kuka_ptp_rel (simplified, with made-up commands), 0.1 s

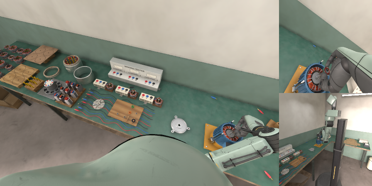R joints 53 23 97 23 -87 -31, 519 -427 221, 4 -1 -100, 96 -28 4, 13, tips 23 33 129, 23 78 131, 8 53 81, -13 50 72. Torso joints 753. Base. Head 19 54. Camera 99 23 923, 55 19 -81, 33 -94 0

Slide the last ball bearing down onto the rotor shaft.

PTP_REL {A1 0.04, A2 0.10, A3 -0.46, A4 0.03, A5 0.29, A6 -0.15}
GRIP(10.3)
